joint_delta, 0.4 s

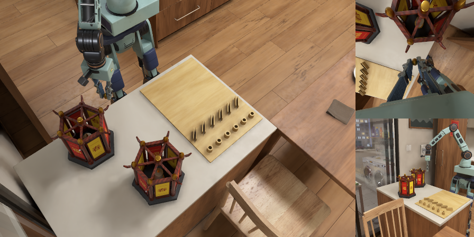R joints 48 27 4 107 -2 46 11, 366 -326 240, 0 0 -100, -80 -60 0, 17. Torso joints 437. Base. Camera 1043 -599 1190, -37 37 -85, 66 75 4

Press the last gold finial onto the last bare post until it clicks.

R570524479411507566415493 B500500500
